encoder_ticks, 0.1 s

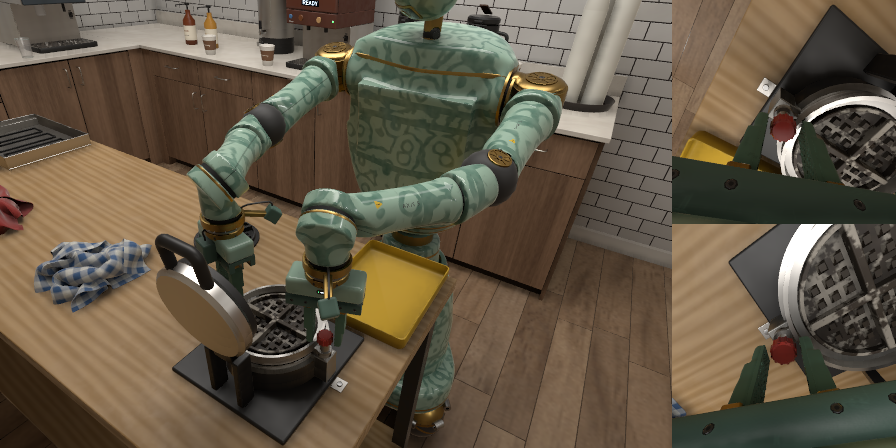R joints 84 2 -60 40 97 -118 90, 642 -100 103, 0 0 -100, 32 95 0, 33. L joints 88 4 -74 40 107 -111 -89, 643 100 102, 1 0 -100, 36 -93 0, 33. Torso joints 289. Base. Camera 1044 348 604, -73 -43 -53, -53 85 4
3002,2076,1365,2502,3155,707,3071,33,3049,2097,1212,2505,3260,786,1035,33,289,0,0,2048

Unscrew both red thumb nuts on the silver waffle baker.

3010,2083,1332,2504,3180,723,3389,33,3046,2101,1212,2514,3256,790,716,33,290,0,0,2048
